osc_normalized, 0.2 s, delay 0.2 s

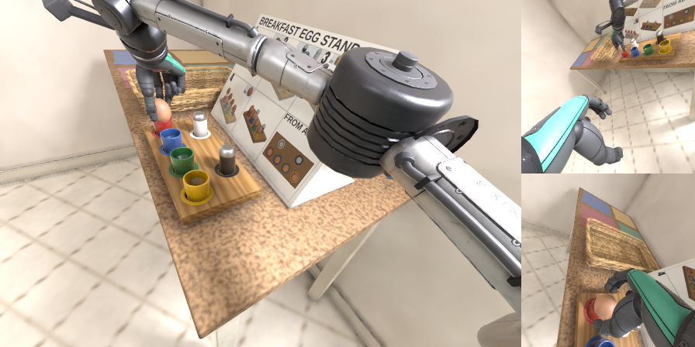R 746 36 886, 2 8 -100, 97 -25 0, 58, tips 15 10 125, 24 83 126, 7 83 125, -10 40 66, -22 39 59. L 393 368 988, 1 -1 -100, -94 34 -1, 62, tips 15 -8 124, 24 -85 126, 6 -85 125, -10 -41 66, -22 -39 59. Base. Head -18 20. Camera 251 -29 1105, 70 -29 -65, -29 -95 11

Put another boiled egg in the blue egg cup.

[-0.054, -0.051, 0.216, -0.013, 0.004, 0.015, -0.21, 0.000, 0.000, 0.000, 0.000, 0.000, 0.000, 0.000, 0.000, 0.000, 0.000, 0.000, 0.000, 0.000, 0.000, 0.000, 0.000, 0.000, 0.000, 0.000, 0.000, 0.000, -0.30, 0.000, 0.000, 0.000, 0.000, 0.000, 0.000, 0.000, 0.000, 0.000, 0.000, 0.000, 0.000, 0.000, 0.000, 0.000, 0.000, 0.000, 0.000, 0.000, 0.000]
